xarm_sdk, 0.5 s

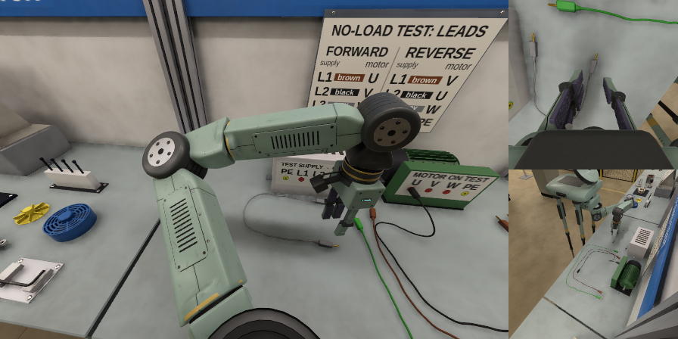R 513 -150 114, -1 -1 -100, -98 -20 1, 34. Base. Head 7 40. Camera 241 11 477, 76 9 -64, 12 -99 0
arm.set_servo_cartesian([512.9, -149.6, 113.8, 179.6, -0.4, -78.3])
arm.set_gripper_position(243)
base.move(0.0, 0.0, 0.0)
head.move(6.9, 39.7)

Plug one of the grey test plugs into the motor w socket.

arm.set_servo_cartesian([513.9, -150.4, 106.7, 179.6, -0.3, -78.3])
base.move(0.0, 6.6, 0.0)
